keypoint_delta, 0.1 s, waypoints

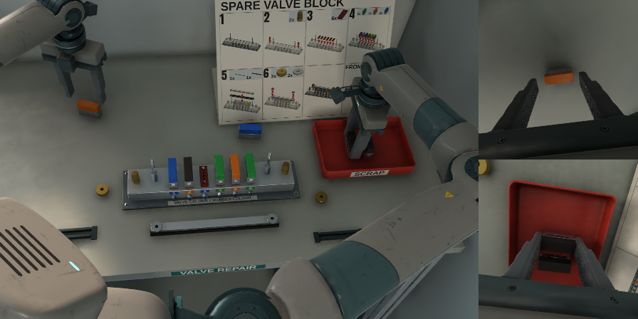R 326 1021 741, 0 100 0, -10 0 99, 53. L -312 983 831, 0 100 0, 97 0 -25, 70. Base. Camera 1854, 4 83 56, 100 -5 0

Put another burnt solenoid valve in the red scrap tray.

R500501500502499484499499518 L501500499498500501498499501 B500500500
